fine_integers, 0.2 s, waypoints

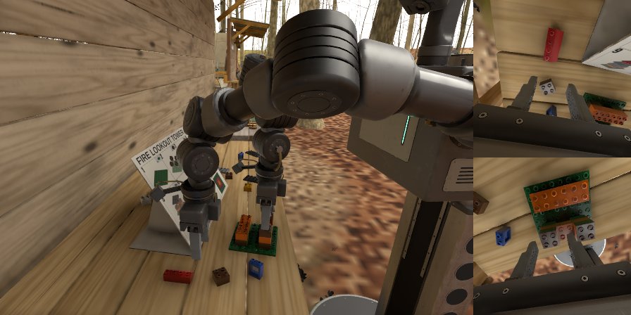R 434 36 850, 0 0 -100, -26 -97 0, 50. L 601 138 854, 0 0 -100, -22 -98 0, 50. Base. Camera 557 622 1237, -7 -94 -34, -100 7 1
43370,3577,84973,-31109,4086,-47,4951,60121,13813,85355,31182,-3470,68,4951,0,0,0

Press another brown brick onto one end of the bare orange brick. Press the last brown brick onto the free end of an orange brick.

44158,-1157,86858,-31105,4244,-8,4951,59706,13921,85234,31367,-2386,23,4951,-1,0,8
